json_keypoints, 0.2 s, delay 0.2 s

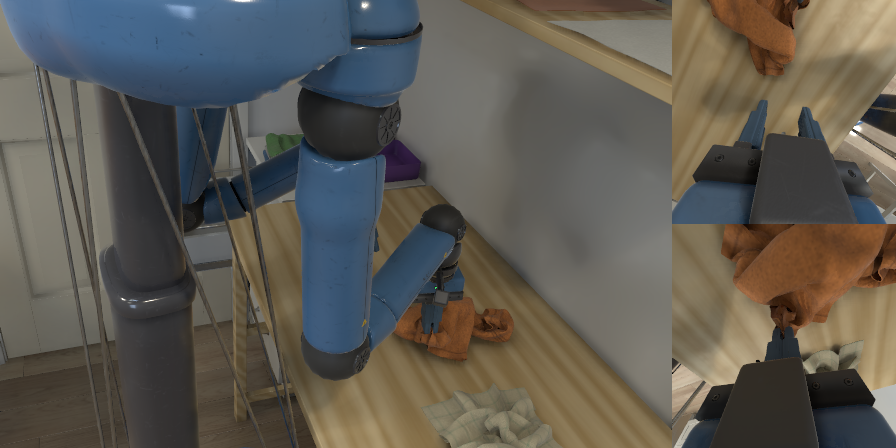R 384 -61 862, 4 -2 -100, 95 -32 5, 4. L 328 122 929, 17 -31 -94, -96 -25 -9, 46. Base. Camera -254 -819 1665, 41 75 -52, 90 -44 7
{"right": {"points": [378.6, -58.8, 981.7, 372.6, -57.2, 861.3, 395.3, -64.9, 862.4]}, "left": {"points": [307.4, 159.2, 1040.8, 296.0, 113.5, 925.6, 359.1, 130.1, 931.4]}, "base": [0.0, 0.0, 0.000]}

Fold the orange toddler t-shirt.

{"right": {"points": [396.3, -60.8, 1005.7, 393.6, -59.4, 885.1, 416.6, -70.1, 887.1]}, "left": {"points": [307.5, 159.4, 1040.9, 296.0, 113.7, 925.8, 359.2, 130.3, 931.6]}, "base": [0.1, -0.1, 0.000]}
